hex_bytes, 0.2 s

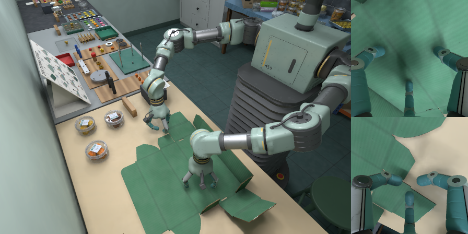R -76 766 664, 10 98 -18, -47 21 86, 30, tips 0 -23 132, 20 12 133, -20 12 132. L 81 788 419, 1 100 1, -87 1 -48, 100, tips 0 58 147, 51 -29 147, -49 -29 147. Base. Camera 805, -1 72 70, 100 2 0

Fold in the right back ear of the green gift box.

800800800800800800C988008008008008008008008008008008008008008008004628008127F87F380E7FE7F2803800800800800
